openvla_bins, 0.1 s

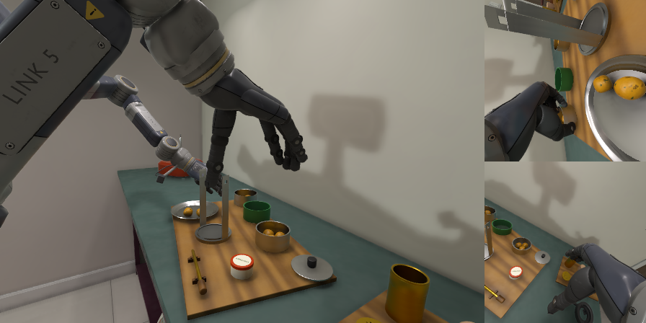R 11 9 331, 3 92 40, 86 -23 45, 96, tips 15 -12 123, 21 106 124, 4 106 125, -13 107 122, -28 104 102. L -101 117 874, 38 67 64, -80 -11 59, 21, tips 15 -21 124, 15 -72 125, 7 -43 74, -9 -40 66, -21 -39 59. Base. Camera 360, 2 -98 -18

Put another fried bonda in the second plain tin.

128 128 128 128 128 128 255 128 128 128 128 128 128 128 128 128 128 128 128 128 128 128 113 130 117 130 127 125 57 128 128 128 128 128 128 128 128 128 128 128 128 128 128 128 128 128 128
